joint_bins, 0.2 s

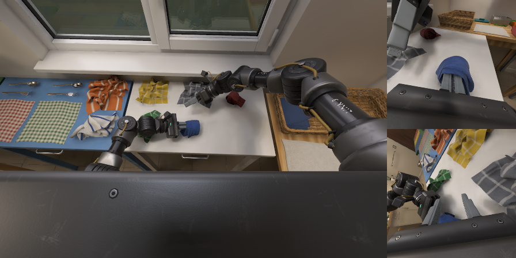R joints 69 11 -118 54 -9 41 -77, 570 23 890, -14 82 -56, 75 -28 -60, 49. L joints 13 9 -13 72 -67 -8 169, 468 17 841, 20 -91 -36, -98 -16 -15, 4. Torso joints 864. Base. Head 0 64. Camera 112 0 1539, 43 0 -90, 0 -100 0

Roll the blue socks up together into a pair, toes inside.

140 131 115 143 126 119 114 118 129 128 128 124 129 129 127 0 128 128 128 128 128 128
